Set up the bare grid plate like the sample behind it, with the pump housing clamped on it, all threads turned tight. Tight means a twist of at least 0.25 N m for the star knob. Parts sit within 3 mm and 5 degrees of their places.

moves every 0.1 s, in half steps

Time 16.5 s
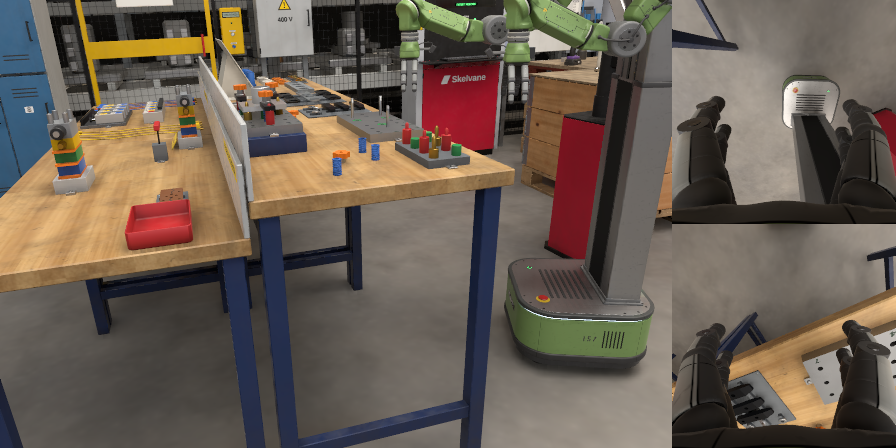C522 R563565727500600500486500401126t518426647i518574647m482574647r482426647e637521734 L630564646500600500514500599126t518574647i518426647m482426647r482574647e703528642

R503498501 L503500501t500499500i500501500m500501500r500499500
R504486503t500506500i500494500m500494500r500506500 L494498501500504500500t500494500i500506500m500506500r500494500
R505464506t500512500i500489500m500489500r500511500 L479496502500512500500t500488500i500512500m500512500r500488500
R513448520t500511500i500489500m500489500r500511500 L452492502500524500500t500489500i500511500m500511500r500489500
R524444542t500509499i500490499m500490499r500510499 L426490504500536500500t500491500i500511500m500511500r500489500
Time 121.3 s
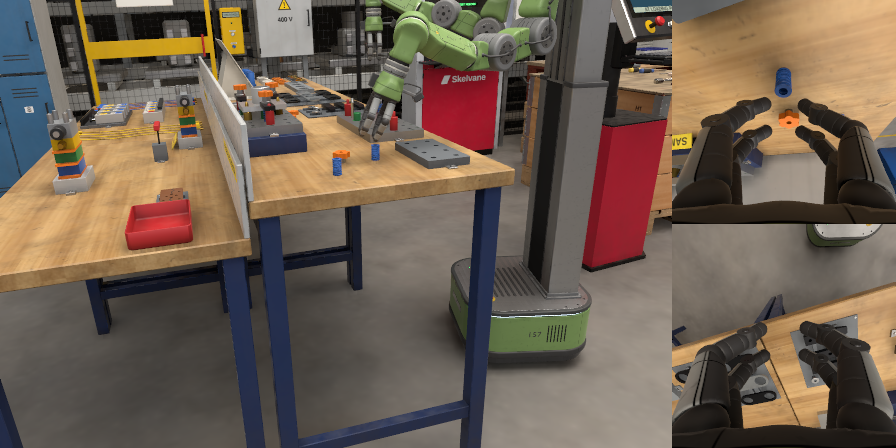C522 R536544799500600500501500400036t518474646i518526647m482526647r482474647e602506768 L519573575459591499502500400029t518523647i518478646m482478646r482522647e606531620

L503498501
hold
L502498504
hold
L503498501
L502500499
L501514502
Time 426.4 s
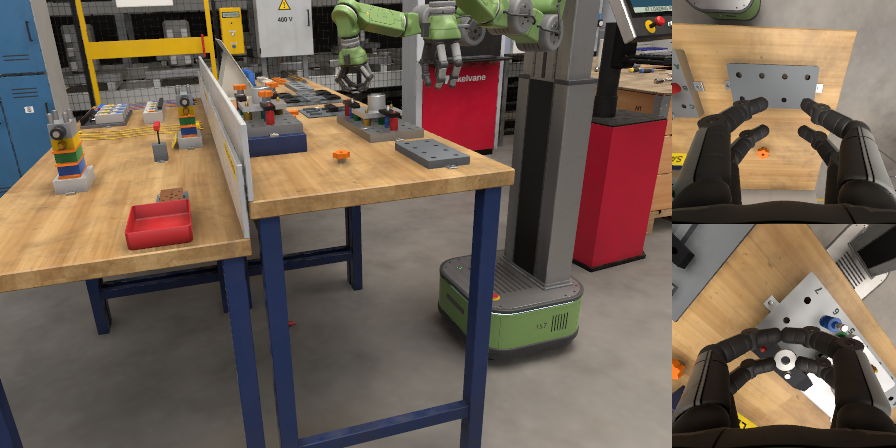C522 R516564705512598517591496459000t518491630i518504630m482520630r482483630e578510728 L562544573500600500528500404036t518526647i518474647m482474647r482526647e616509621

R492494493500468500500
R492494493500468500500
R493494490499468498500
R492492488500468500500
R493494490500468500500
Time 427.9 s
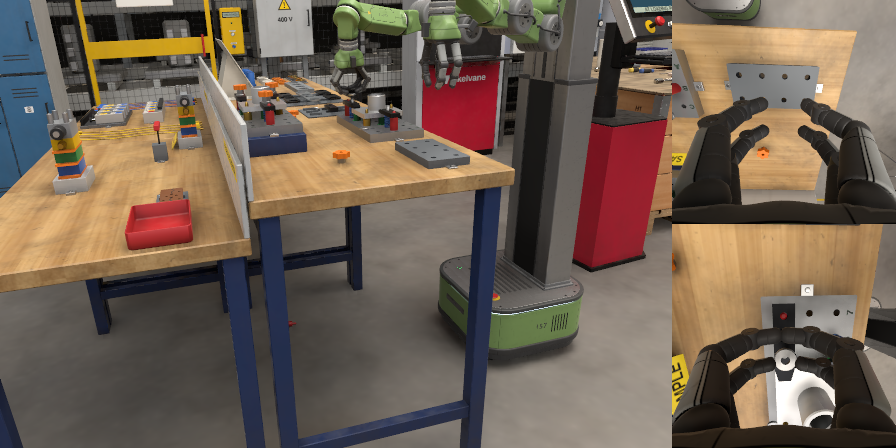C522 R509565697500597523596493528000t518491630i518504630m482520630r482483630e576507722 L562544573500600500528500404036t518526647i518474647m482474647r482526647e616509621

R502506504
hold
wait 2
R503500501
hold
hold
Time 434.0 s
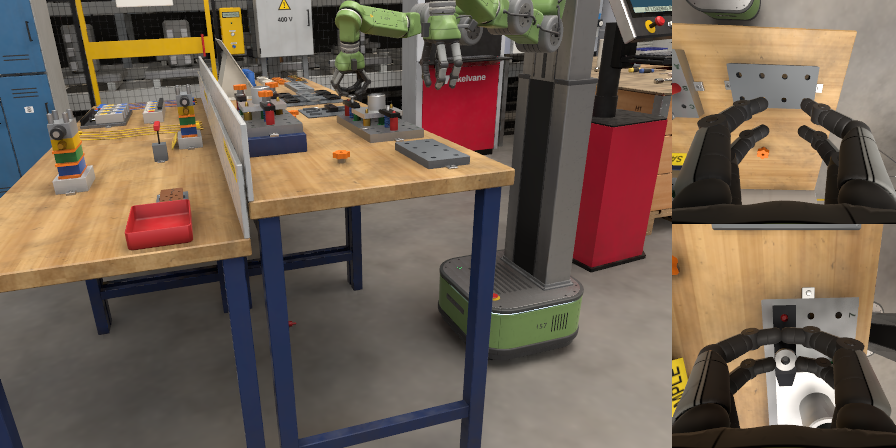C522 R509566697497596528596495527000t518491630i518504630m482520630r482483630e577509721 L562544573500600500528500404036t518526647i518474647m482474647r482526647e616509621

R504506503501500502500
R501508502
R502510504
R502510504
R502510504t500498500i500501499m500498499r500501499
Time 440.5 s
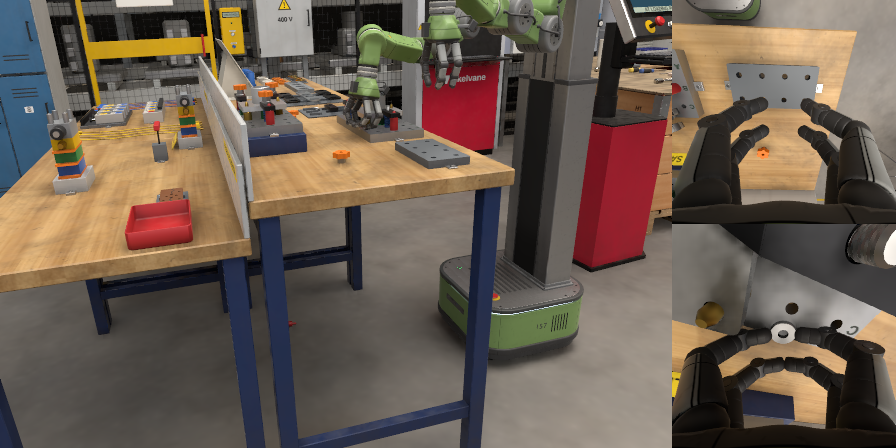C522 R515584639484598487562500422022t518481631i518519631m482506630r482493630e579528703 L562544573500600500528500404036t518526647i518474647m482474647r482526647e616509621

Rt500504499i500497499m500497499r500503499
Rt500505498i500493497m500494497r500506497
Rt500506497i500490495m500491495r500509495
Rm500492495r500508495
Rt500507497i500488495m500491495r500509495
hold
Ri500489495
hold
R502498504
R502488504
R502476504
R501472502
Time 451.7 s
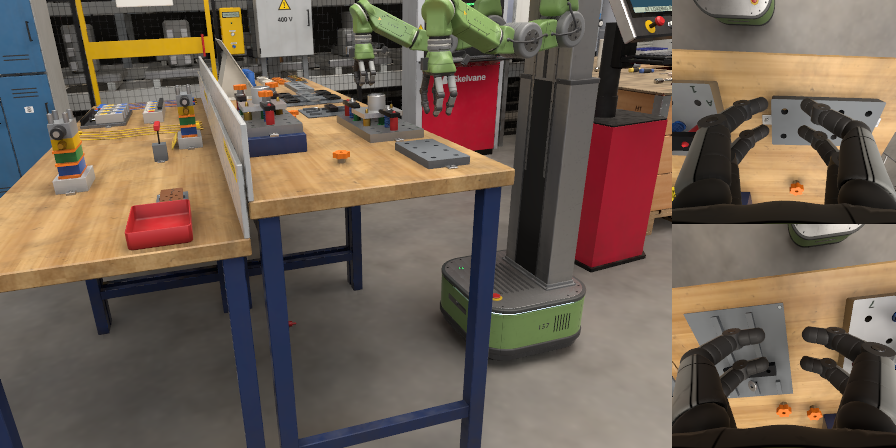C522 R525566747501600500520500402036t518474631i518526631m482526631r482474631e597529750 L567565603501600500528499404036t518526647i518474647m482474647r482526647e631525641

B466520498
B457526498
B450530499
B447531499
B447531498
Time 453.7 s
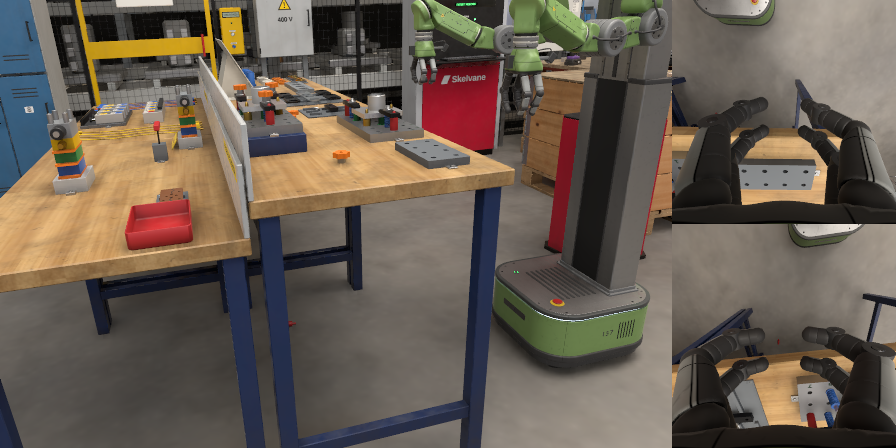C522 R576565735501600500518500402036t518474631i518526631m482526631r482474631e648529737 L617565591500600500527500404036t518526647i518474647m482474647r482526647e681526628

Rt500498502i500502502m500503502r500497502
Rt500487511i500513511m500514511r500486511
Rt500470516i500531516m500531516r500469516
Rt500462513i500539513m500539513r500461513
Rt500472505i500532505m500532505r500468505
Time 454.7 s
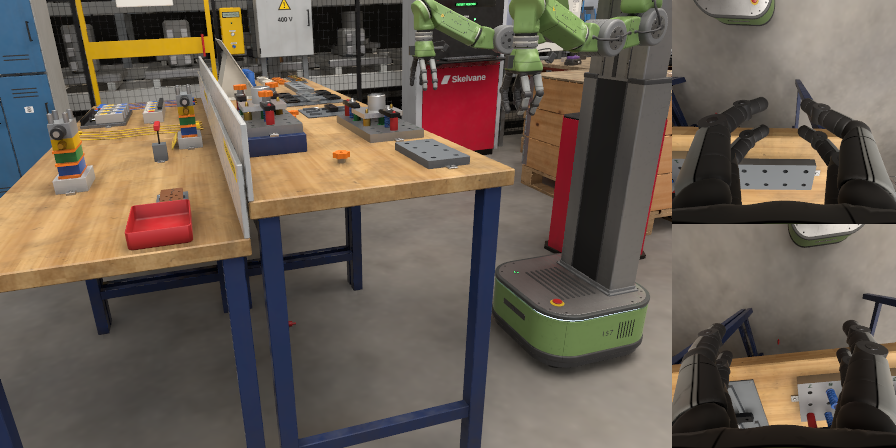C522 R576565736501600500518500402126t518426647i518574647m482574647r482426647e648529737 L617565591500600500527500404036t518526647i518474647m482474647r482526647e681525628

R503506501e498508501 L503506501e499508498
R503514501e498514501 L503514501e497516499
R503520501e497522499 L503520501e497522499
R502526499t500501500e497528499 L502526499e497528499
R502534499e497536499 L502534499e497534499
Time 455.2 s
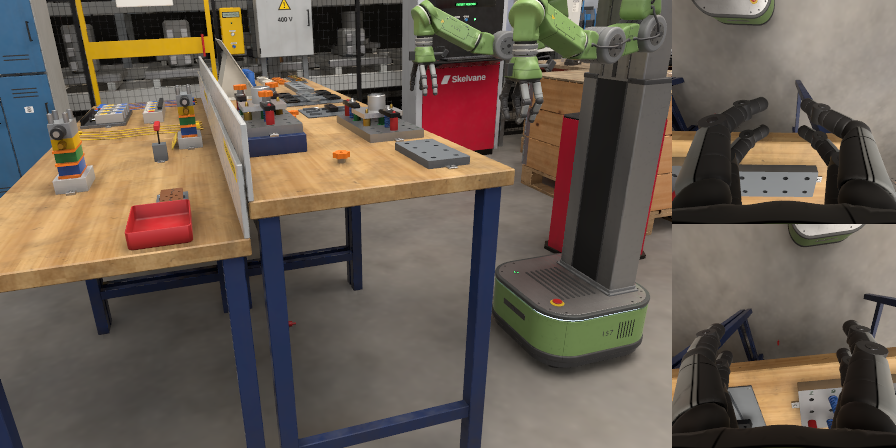C522 R576570735501600500518500402126t518426647i518574647m482574647r482426647e648534737 L617570591500600500527500404036t518526647i518474647m482474647r482526647e681530628

R501540502e498542501 L503540501e499540498
R501546502e498546501 L501546502e500546500
R503552501e500552500 L501552502e500552500
R502552499e500552500 L503552501e500552500
R502548499e497548499 L503548501e500548500
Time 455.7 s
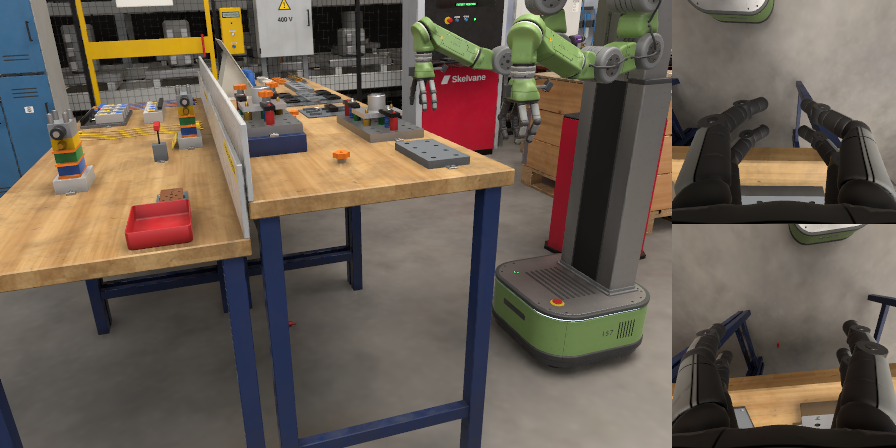C522 R576584735501600500518500402126t518426647i518574647m482574647r482426647e648547737 L617584591500600500527500404036t518526647i518474647m482474647r482526647e681543628

R503544501e498548501 L502546499e497546499
R503544501e498546501 L503544501e497546499
R501542502e498544501 L503542501e497544499
R503542501e497542499 L501542502e497542499
R503540501e498542501 L500540500e497540499
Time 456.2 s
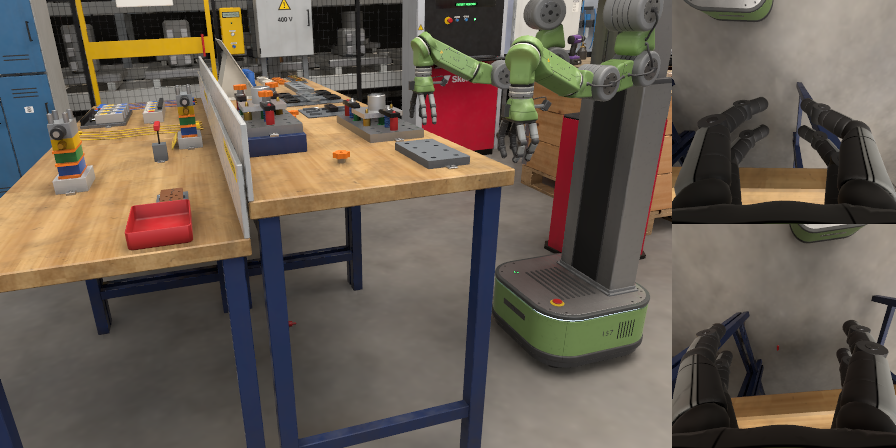C522 R576596736501600500518500402126t518426647i518574647m482574647r482426647e648559737 L617596591500600500527500404036t518526647i518474647m482474647r482526647e681555628

R502536499e497540499 L503536501e497540499
R500540500e497542499 L503540501e500542500
R502540499e498542501 L503542501e499542498
R503540501e500540500 L502540499e497540499
R503538501e500538500 L502538499e497540499
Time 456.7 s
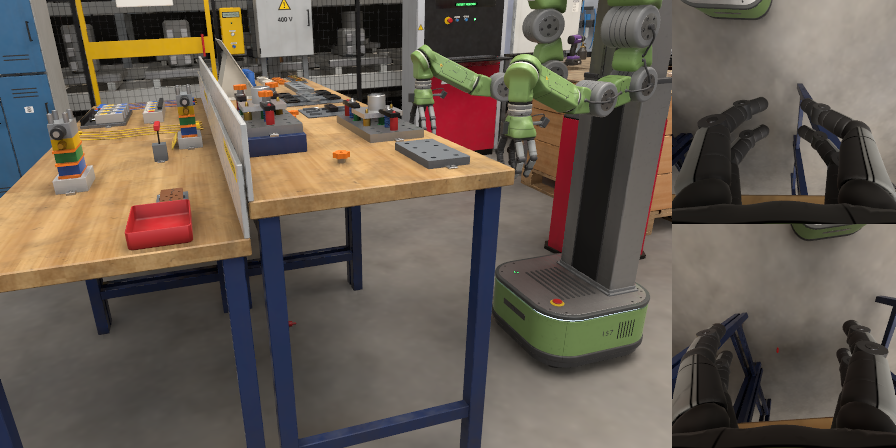C522 R576607735501600500518500402126t518426647i518574647m482574647r482426647e648570737 L617607591500600500527500404036t518526647i518474647m482474647r482526647e681566628

R501538502e498540501 L501538502e497540499
R501538502e497540499 L501538502e497540499
R503538501e497540499 L503538501e499538498
R502538499e500540500 L502538499e499538498
R502538499e497540499 L503538501e497540499
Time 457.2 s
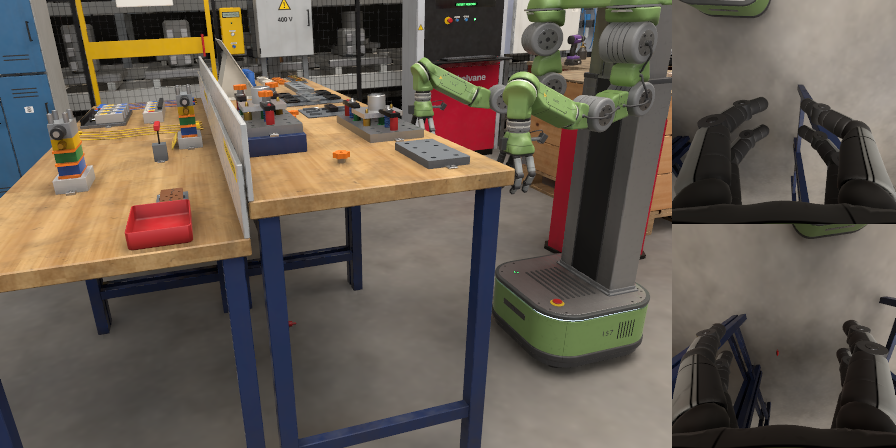C522 R576618736501600500518500402126t518426647i518574647m482574647r482426647e648581737 L617618591500600500527500404036t518526647i518474647m482474647r482526647e681576628

R502538499e497538499 L503538501e497540499
R501536502e498538501 L501536502e497538499
R501536502e498538501 L500536500e497538499
R503536501e498538501 L502536499e499538498
R502536499e500538500 L503536501e500536500
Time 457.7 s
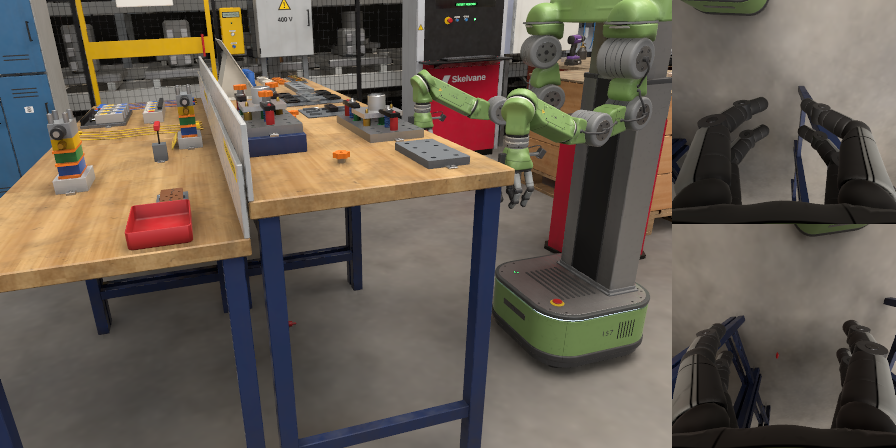C522 R576628736501600500518500402126t518426647i518574647m482574647r482426647e648591737 L617628591500600500527500404036t518526647i518474647m482474647r482526647e681587628

R502534499e497536499 L503534501e500536500
R502536499e498538501 L501536502e497538499
R501538502e498540501 L500538500e497540499
R501538502e498538501 L502538499e499538498
R503538501e500538500 L502538499e500538500
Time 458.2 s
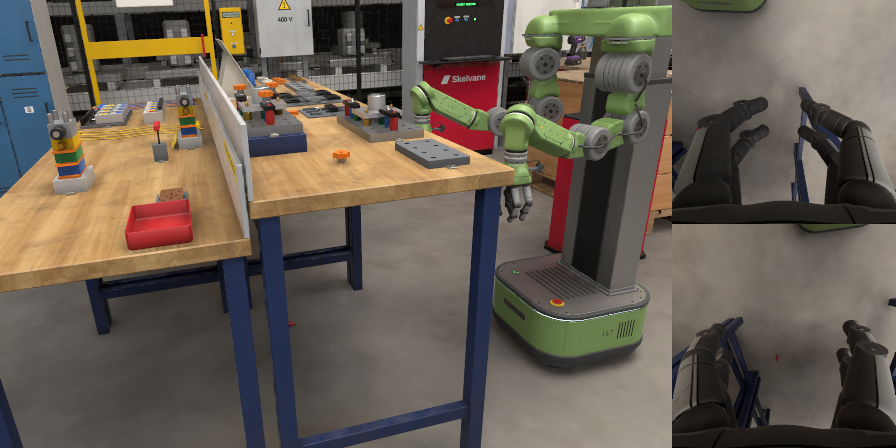C522 R576638736501600500518500402126t518426647i518574647m482574647r482426647e648601737 L617638591500600500527500404036t518526647i518474647m482474647r482526647e681597628

R502534499e500536500 L503536501e500536500
R502532499e497534499 L501532502e498536501
R501532502e497534499 L501532502e497534499
R501534502e498536501 L500534500e499534498
R500532500e498534501 L502532499e499534498
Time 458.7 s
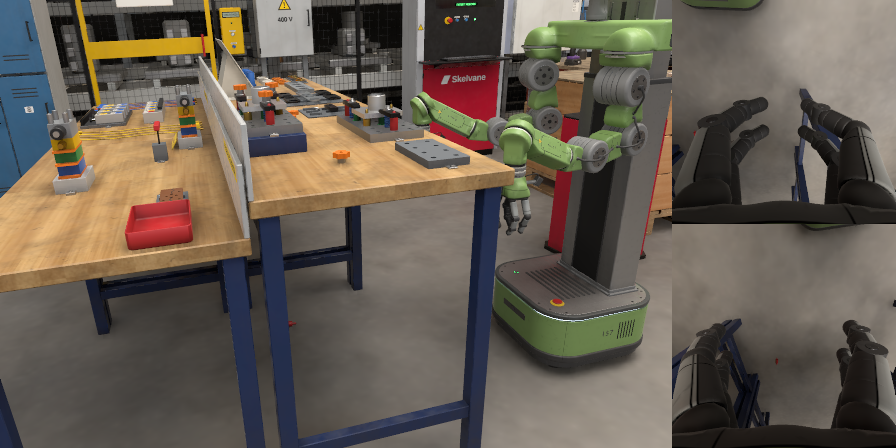C522 R576647736501600500518500402126t518426647i518574647m482574647r482426647e648611737 L617647591500600500527500404036t518526647i518474647m482474647r482526647e681606628

R502532499e500534500 L503532501e499534498
R502530499e500532500 L503530501e500534500
R503526501e497530499 L501526502e497530499
R503520501e497524499 L500520500e496524497
R501512502e497516499 L502512499e496516497
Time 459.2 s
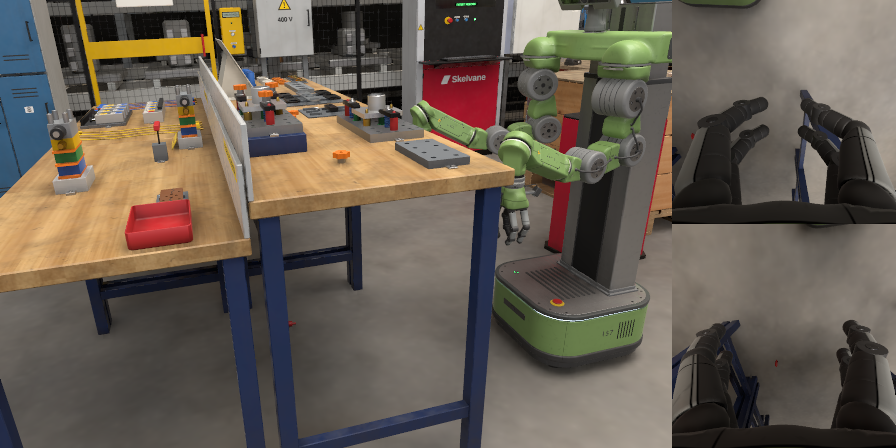C522 R576654736501600500518500402126t518426647i518574647m482574647r482426647e648619737 L617654591500600500527500404036t518526647i518474647m482474647r482526647e681615628

R501506502e498506501 Le499506498
Re497502499 Le497502499
R502500499 L501500502
hold
hold
hold
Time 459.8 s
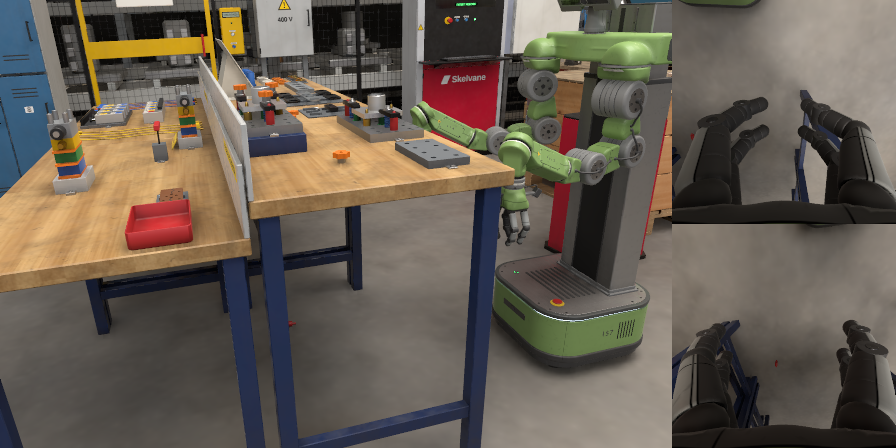C522 R576655735501600500518500402126t518426647i518574647m482574647r482426647e648620737 L617655591500600500527500404036t518526647i518474647m482474647r482526647e681616628

R501502502 L502502499
R501510502e500508500 L502510499e499510498
R503518501e500518500 L500518500e499520498
R502524499e500526500 L501524502e497528499
R502530499e497532499 L501530502e500532500
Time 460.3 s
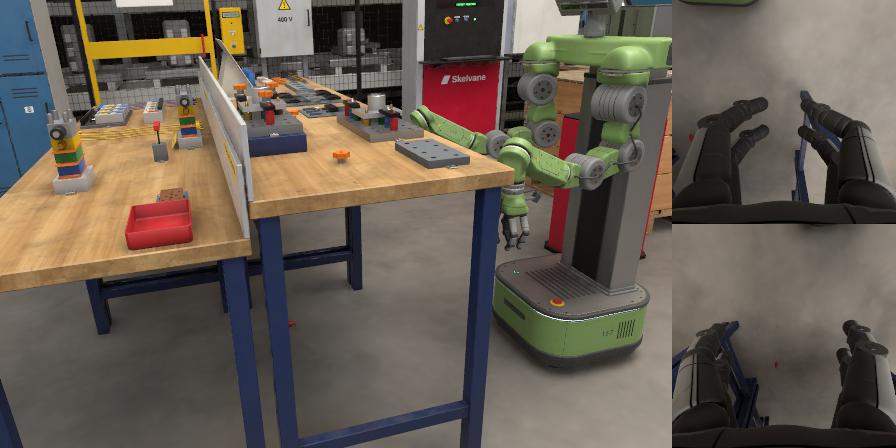C522 R576659736501600500518500402126t518426647i518574647m482574647r482426647e648623737 L617659591500600500527500404036t518526647i518474647m482474647r482526647e681619628

R500538500e500538500 L502538499e500538500
R500546500e500546500 L502546499e500544500
R502552499e500552500 L502552499e500550500
R503548501e500550500 L501548502e500548500
R503544501e500546500 L501544502e500546500
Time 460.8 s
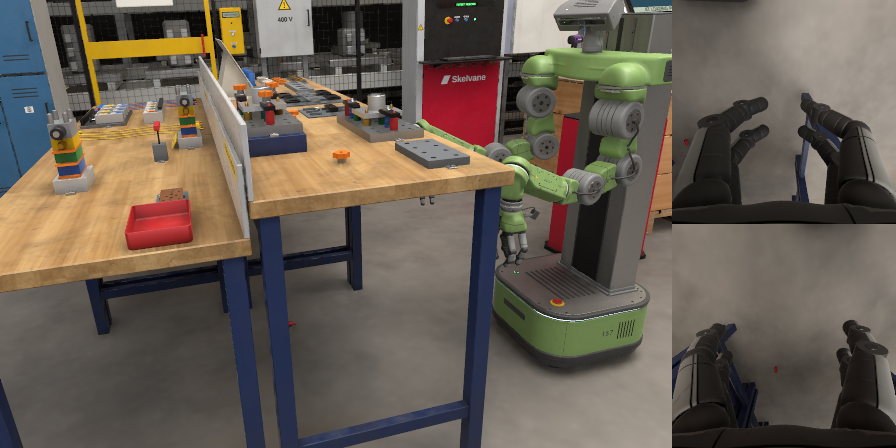C522 R576672736501600500518500402126t518426647i518574647m482574647r482426647e648635737 L617672591500600500527500404036t518526647i518474647m482474647r482526647e681631628

R501542502e498546501 L501544502e500544500
R500542500e498544501 L502544499e499544498
R500542500e498544501 L502542499e499544498
R502542499e500544500 L500540500e499544498
R503544501e500544500 L501542502e500544500
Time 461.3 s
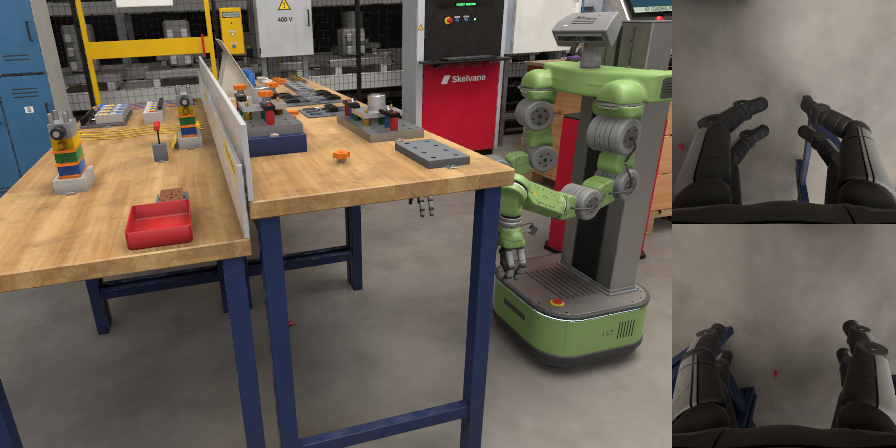C522 R576684736501600500518500402126t518426647i518574647m482574647r482426647e648647737 L617684591500600500527500404036t518526647i518474647m482474647r482526647e681643628

R500540500e500542500 L501540502e500542500
R500540500e498542501 L502542499e500542500
R500540500e500542500 L502540499e499542498
R503540501e500542500 L502540499e499542498
R503538501e500540500 L500538500e499540498
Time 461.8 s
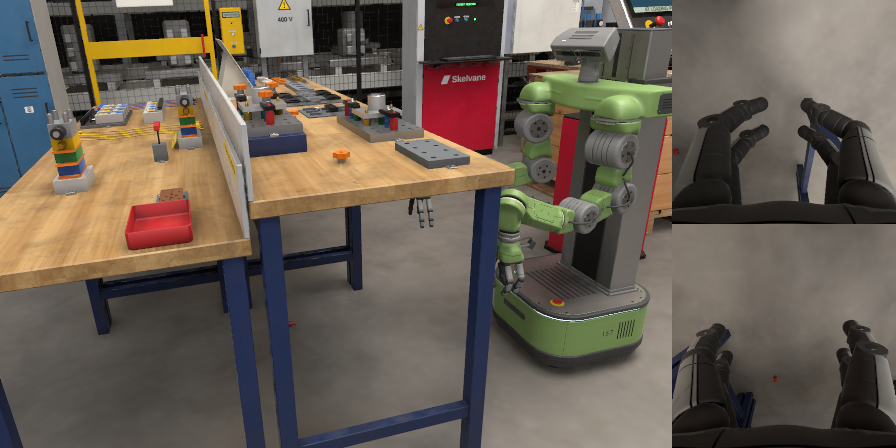C522 R576695736501600500518500402126t518426647i518574647m482574647r482426647e648658737 L617695591500600500527500404036t518526647i518474647m482474647r482526647e681654628

R500538500e500540500 L501538502e500540500
R500538500e497540499 L501538502e500540500
R500542500e500544500 L500542500e500542500
R503540501e500542500 L502540499e499542498
R503538501e500540500 L503538501e500540500
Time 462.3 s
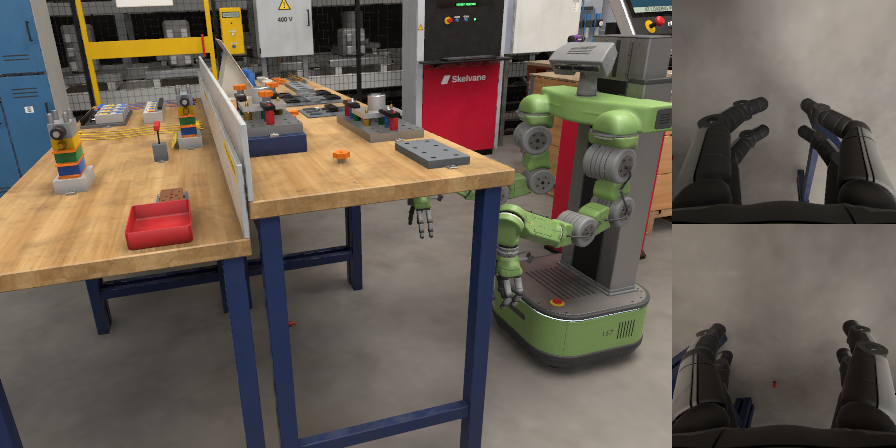C522 R576706736501600500518500402126t518426647i518574647m482574647r482426647e648670737 L617706591500600500527500404036t518526647i518474647m482474647r482526647e681665628

R500536500e500538500 L501536502e500538500
R500536500e497538499 L500536500e497538499
R500538500e500540500 L500538500e499540498
R500538500e500540500 L502538499e500540500
R502538499e500540500 L502538499e500540500
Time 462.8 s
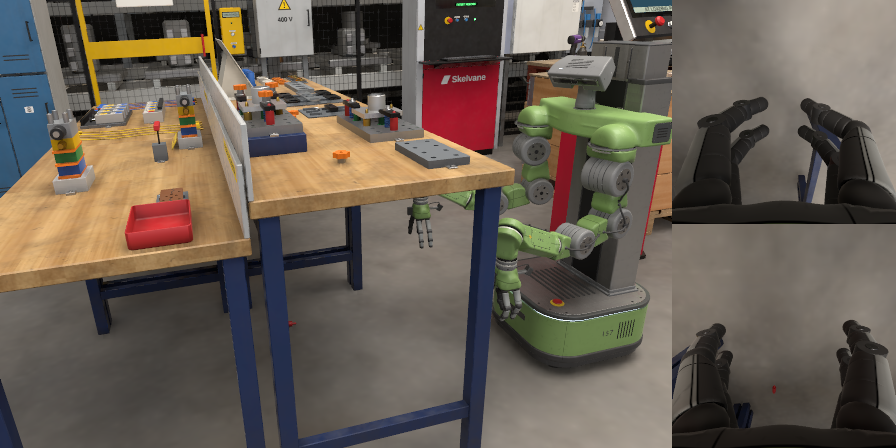C522 R576717736501600500518500402126t518426647i518574647m482574647r482426647e648680737 L617716591500600500527500404036t518526647i518474647m482474647r482526647e681676628

R503538501e500540500 L500538500e500540500
R500538500e500540500 L501538502e500540500
R500536500e498538501 L501538502e500538500
R502538499e500538500 L500538500e500538500
R502538499e500538500 L500536500e499538498
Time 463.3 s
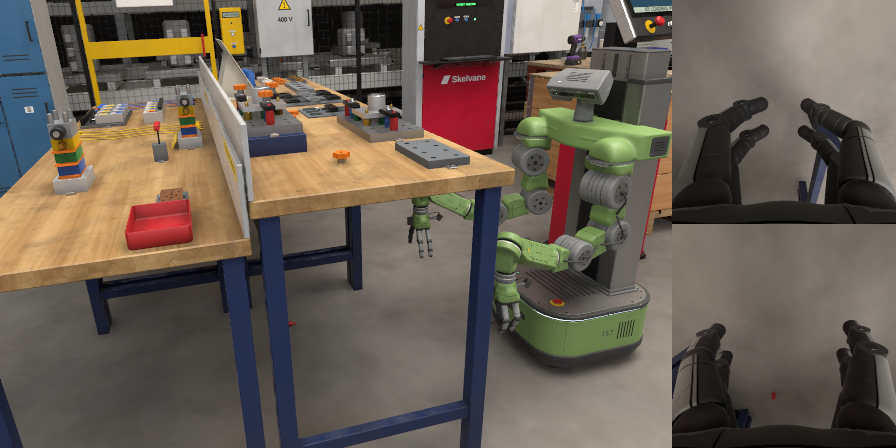C522 R576727735501600500518500402126t518426647i518574647m482574647r482426647e648690737 L617727591500600500527500404036t518526647i518474647m482474647r482526647e681686628

R500534500e500536500 L502534499e499538498
R501532502e498536501 L502534499e500536500
R501534502e500538500 L500536500e500536500
R500534500e500536500 L501534502e500536500
R500528500e497530499 L501526502e497532499
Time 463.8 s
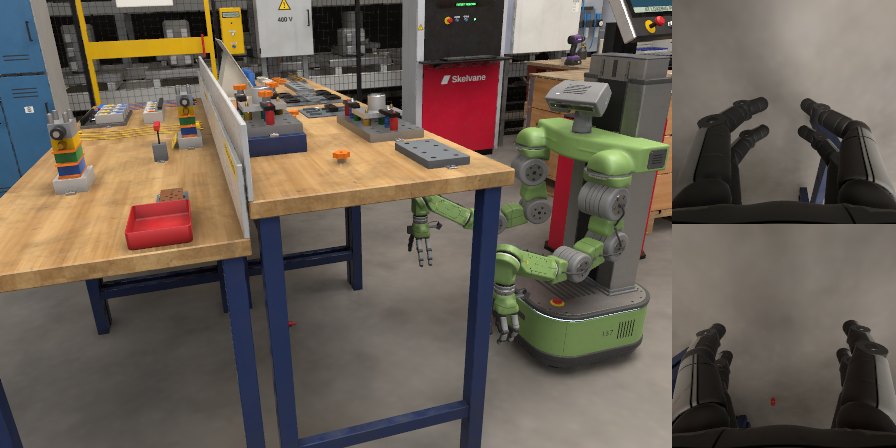C522 R576736736501600500518500402126t518426647i518574647m482574647r482426647e648700737 L617736591500600500527500404036t518526647i518474647m482474647r482526647e681696628

R500520500e497522499 L500518500e497524499
R500510500e497514499 L500510500e497514499
Re500506500
hold
Re500502500 Le497502499
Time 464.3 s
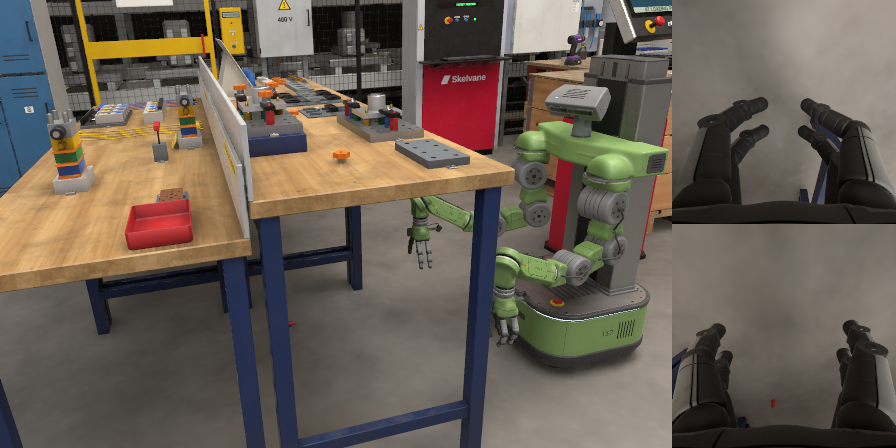C522 R576738736501600500518500402126t518426647i518574647m482574647r482426647e648703737 L617738591500600500527500404036t518526647i518474647m482474647r482526647e681699627

R503502501 L500502500
hold
R499504498t500503500i500496500m500497500r500503500
R494518488499502507500t500509500i500491500m500491500r500509500
R485536476498504514500t500512500i500489500m500489500r500511500e512542492
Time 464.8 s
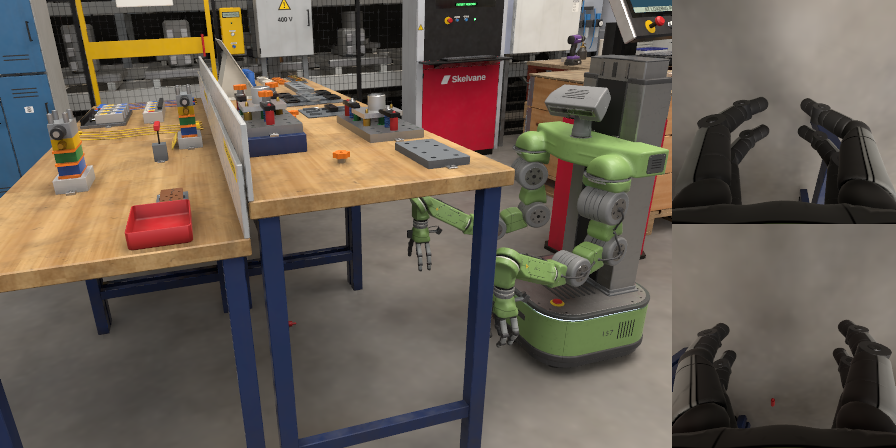C522 R575741734497600500517500402118t518433647i518567647m482567647r482433647e648706737 L617739591500600500527500404036t518526647i518474647m482474647r482526647e680700627

R480550465498506519500t500510499i500490499m500490499r500510499
R476560458498506521500t500507499i500490499m500490499r500510499
R475564456498506523500t500505500i500490500m500489500r500511500
R475564456497506524500t500505500i500489500m500488500r500512500
R475564456498506526500t500506500i500488500m500488500r500512500
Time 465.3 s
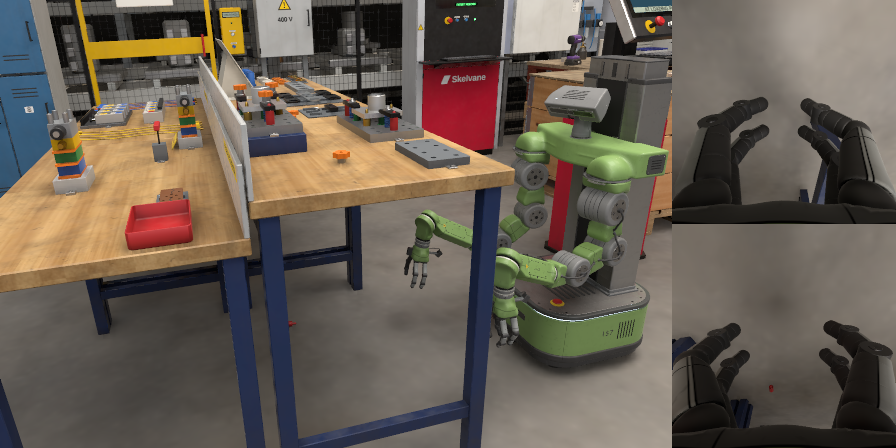C522 R568758723478598499512501401090t518445646i518551647m482550647r482450647e653721734 L617739591500600500527500404036t518526647i518474647m482474647r482526647e680700627

R475564456498506526500t500507500i500489500m500489500r500512500
R475564456497506524500t500508500i500488500m500488500r500512500
R475564456497506524500t500509500i500488500m500488500r500512500
R475564456498506526500t500509500i500488500m500488500r500512500
R475566456498506526500t500509500i500488500m500488500r500511500
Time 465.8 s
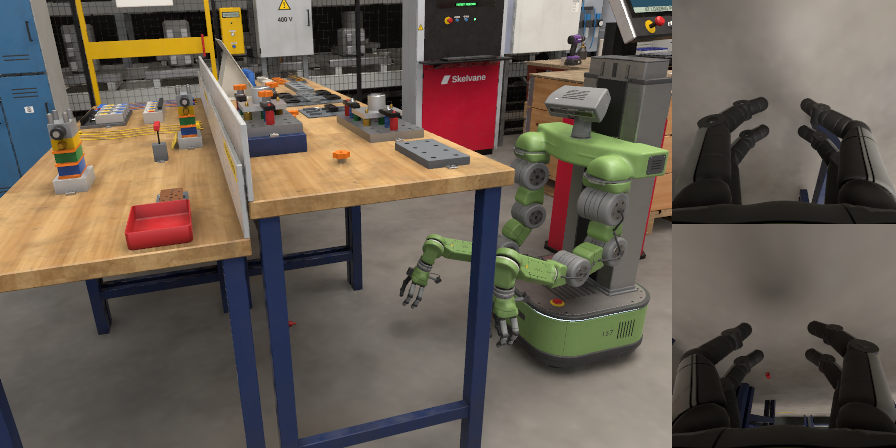C522 R561775711458591499506502400059t518458646i518533647m482532647r482468647e660729732 L617739591500600500527500404036t518526647i518474647m482474647r482526647e680700627

R476566458497506524500t500510500i500495500m500495500r500505500
R477564460497506524500t500512500i500495500m500495500r500505500
R480552465498506521500t500511500
R486538473498504514500t500502500i500492499m500493499r500507499
R493518486497500508500t500501500i500499500m500499500r500501500
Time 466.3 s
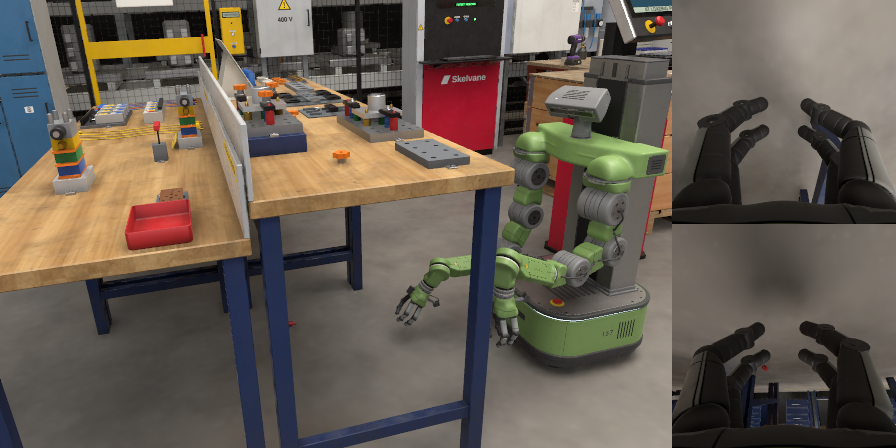C522 R555788702443582500501500400038t518471646i518524647m482524646r482476646e662732731 L617739591500600500527500404036t518526647i518474647m482474647r482526647e680700627

Rt500502500i500498500m500499500r500501500
R499500503501500502500t500506499i500495498m500495498r500505498
Rt500503500i500502500m500502500r500498500
hold
R500498500i500504501m500504501
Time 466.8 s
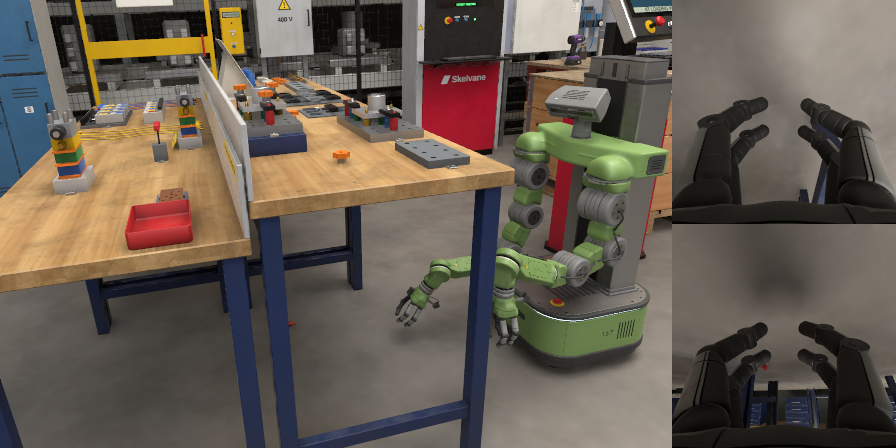C522 R555788702443582500501500400035t518474646i518525646m482525646r482475646e662732731 L617739591500600500527500404036t518526647i518474647m482474647r482526647e680700627

hold
R499498498
hold
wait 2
Re497494499
hold
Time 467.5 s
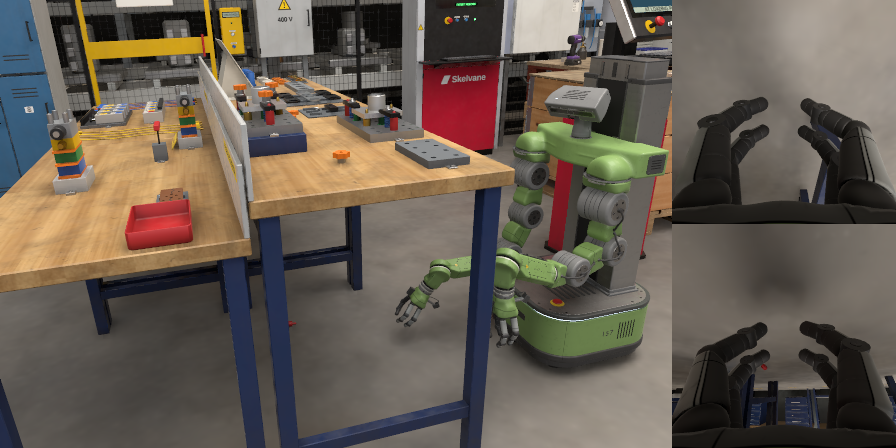C522 R555788702443582500501500400035t518474646i518526647m482526646r482474646e662732731 L617739591500600500527500404036t518526647i518474647m482474647r482526647e680700627

Re500492500
hold
hold
hold
hold
B501499500
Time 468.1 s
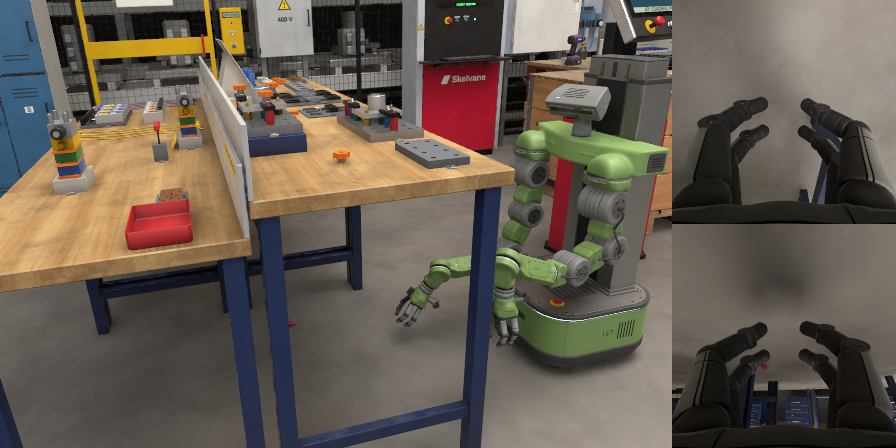C522 R555788702443582500501500400035t518474646i518526647m482526646r482474646e662731730 L617739591500600500527500404036t518526647i518474647m482474647r482526647e681700627

B505496501
B511490502
B519484503
B526478504
B532473506
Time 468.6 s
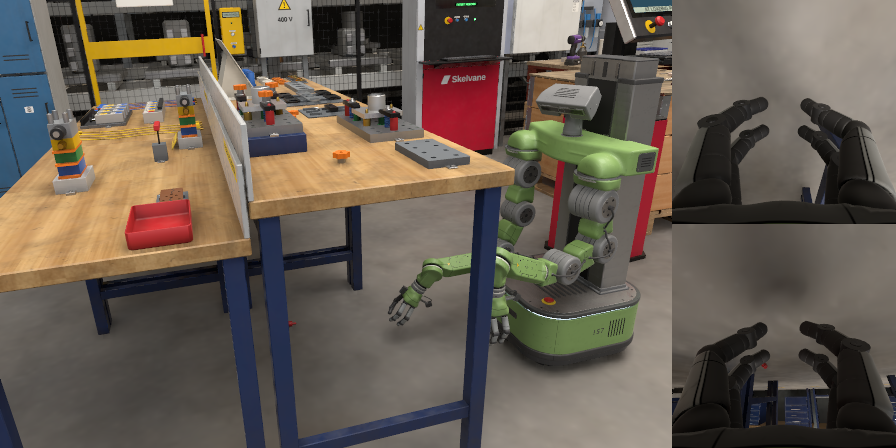C522 R546788705443582499502500400035t518474646i518526647m482526646r482474646e653731734 L609739594500600500528500404036t518526647i518474647m482474647r482526647e672700631

B537468507
B542464507
B546461507
B550458508
B552456509
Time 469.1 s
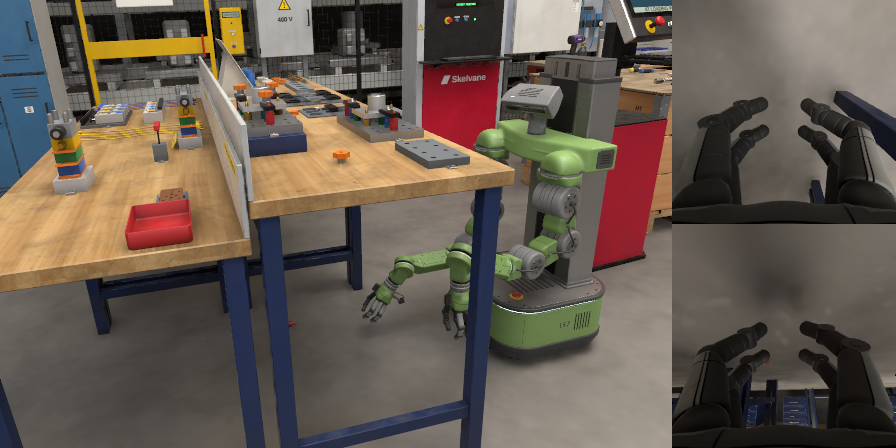C522 R518788712443582498504500400035t518474646i518526647m482526646r482474646e625731745 L584739604500600500531500405036t518526647i518474647m482474647r482526647e646700643

B553455509
B553455509
B553455509
B552456509
B551457508
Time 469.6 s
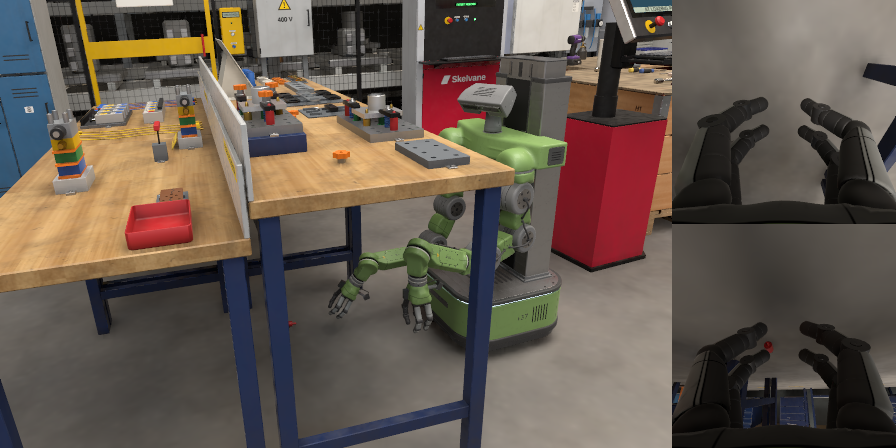C522 R484788721443582496508500400035t518474646i518526647m482526646r482474646e589731757 L554739615500600500534500406036t518526647i518474647m482474647r482526647e614700656

B547460508
B543464507
B538468507
L502498499 B532472506
B526477505
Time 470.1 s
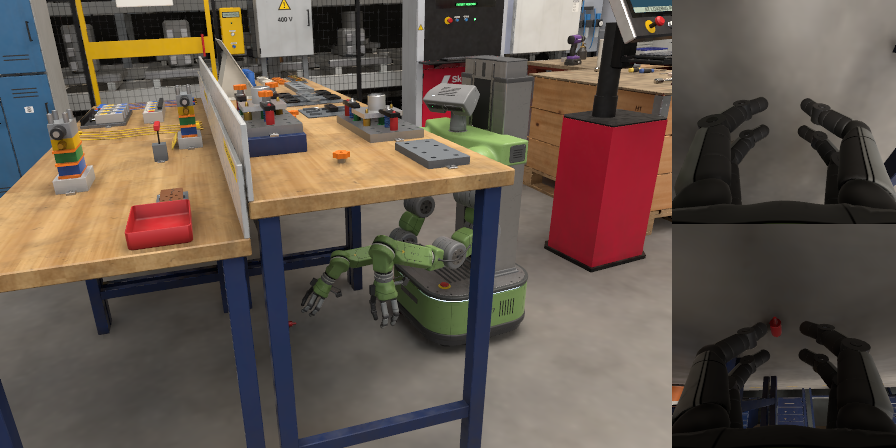C522 R457789727443582494510500401035t518474646i518526647m482526646r482474646e561731766 L529739623500600500536500407036t518526647i518474647m482474647r482526647e589700665

B520483503
R500498500 B514489502
B507494501
hold
hold
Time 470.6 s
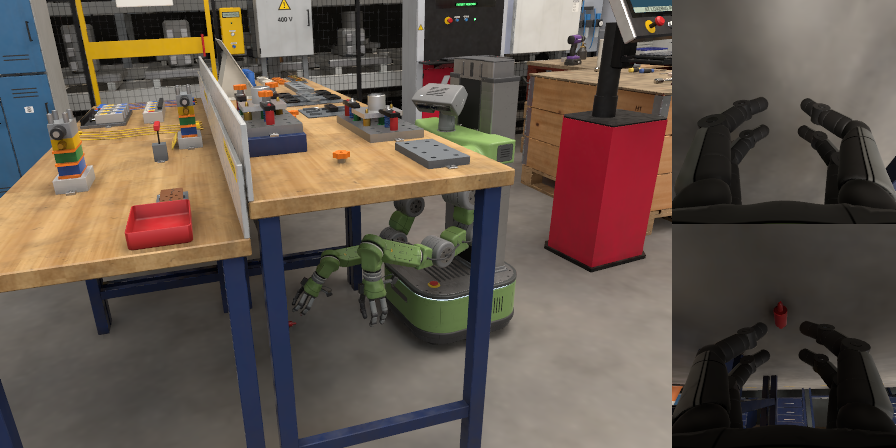C522 R449788729443582494511500401035t518474646i518526647m482526646r482474646e552731768 L522739625500600500537500407036t518526647i518474647m482474647r482526647e581700668

hold
hold
hold
hold
R492510502t500501500i500498500m500499500r500501500
R483524502500502500500i500499500
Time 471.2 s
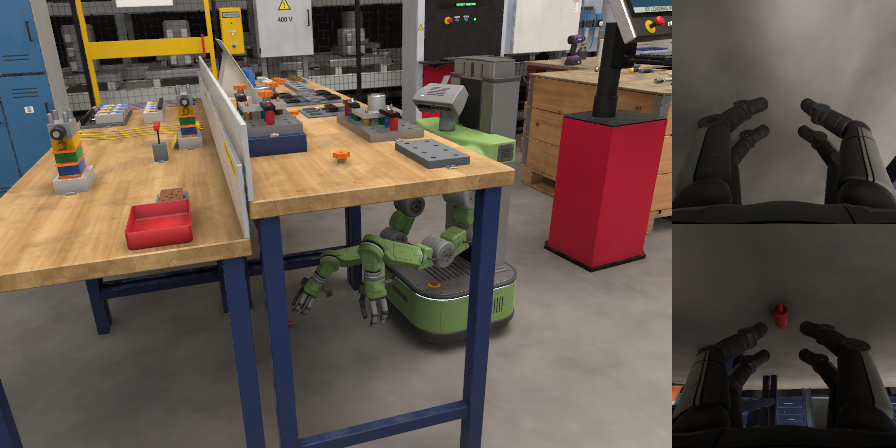C522 R448789729443582494511500401035t518475646i518525647m482526646r482474646e552731768 L522739625500600500537500407036t518526647i518474647m482474647r482526647e582700668

R479530502
R480530501
R483524502
R487518502498502501500
R491510500
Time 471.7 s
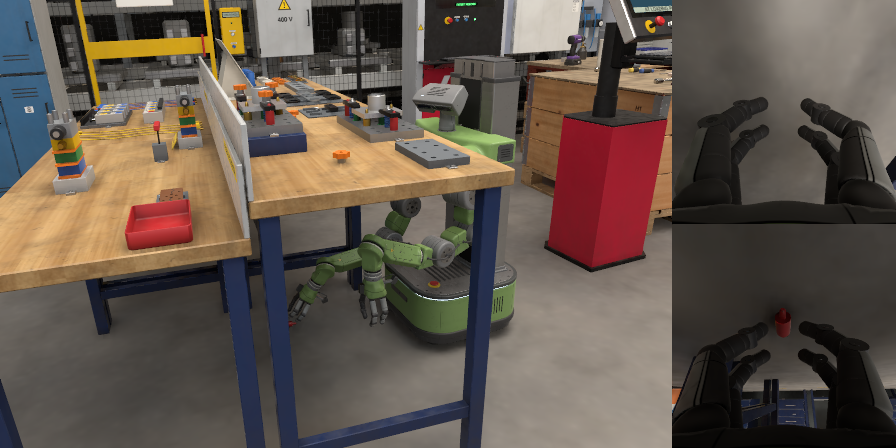C522 R443797729443582494510500400033t518475646i518525647m482525646r482475646e547730766 L522739625500600500537500407036t518526647i518474647m482474647r482526647e582700668

R496508502
R496504502
hold
hold
hold
hold
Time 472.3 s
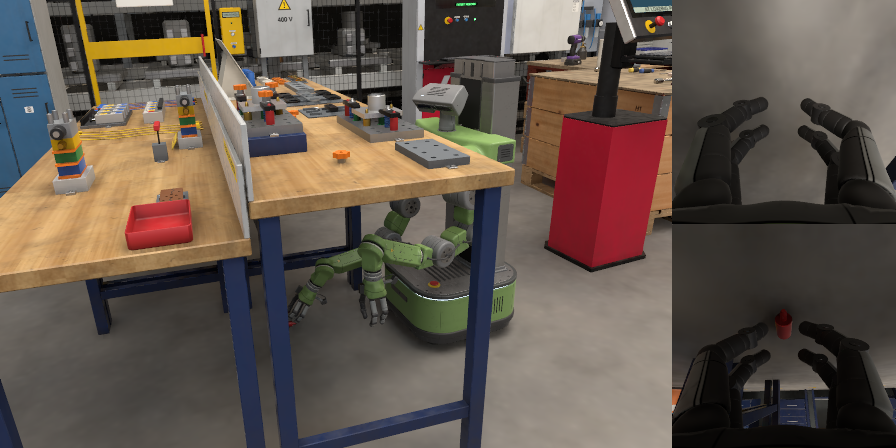C522 R442798730443582494509500400033t518475646i518525647m482525646r482475646e546730766 L522739625500600500537500407036t518526647i518474647m482474647r482526647e582700668

R496480500502498499500
R490464498504494500500
R483462497513480500500
R479474499521466498500
R475484499528456497500
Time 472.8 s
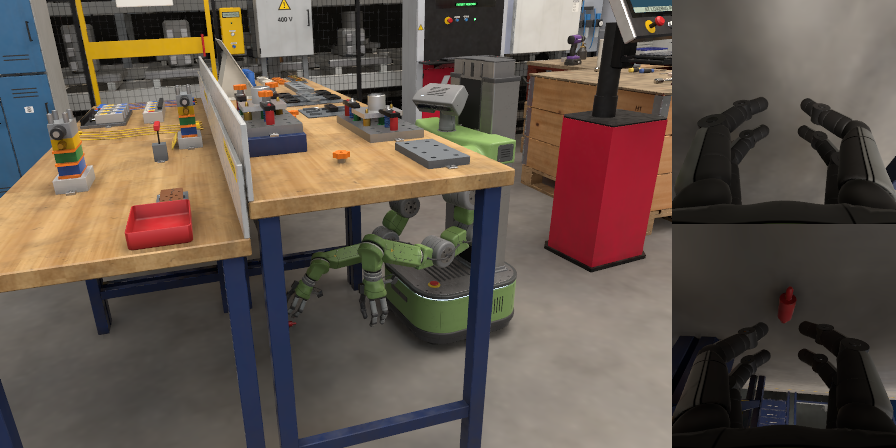C522 R439791729445583494527511404033t518475646i518525647m482525646r482475646e543729765 L522739625500600500537500407036t518526647i518474647m482474647r482526647e582700668

R474494498530450498500
R474496498532448497500
R475496499534446496500
R476496497532446497500
R476496497532448497500
